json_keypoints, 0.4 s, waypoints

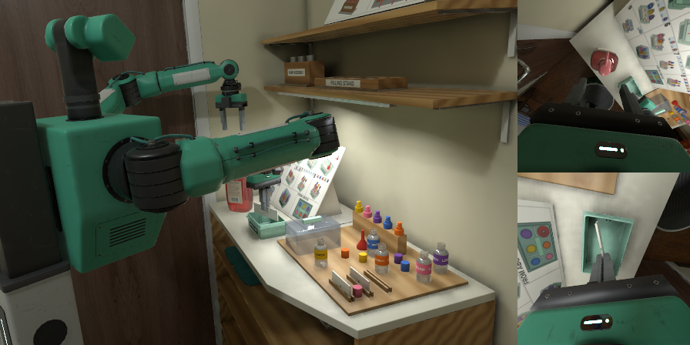R 611 19 888, 0 0 -100, -99 12 0, 2. L 699 253 1128, 1 -1 -100, 33 -94 1, 64. Base. Camera -316 -936 1347, 67 70 -25, 71 -70 -6
{"right": {"points": [611.5, 18.9, 1007.8, 621.9, 18.1, 887.8, 600.3, 20.6, 887.8]}, "left": {"points": [698.0, 253.9, 1248.3, 712.6, 213.6, 1128.6, 684.7, 292.7, 1128.0]}, "base": [0.0, 0.0, 0.000]}

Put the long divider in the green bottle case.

{"right": {"points": [611.5, 19.0, 1000.4, 620.9, 17.6, 880.4, 601.2, 21.2, 880.5]}, "left": {"points": [697.9, 253.7, 1248.3, 712.6, 213.5, 1128.6, 684.7, 292.7, 1128.0]}}
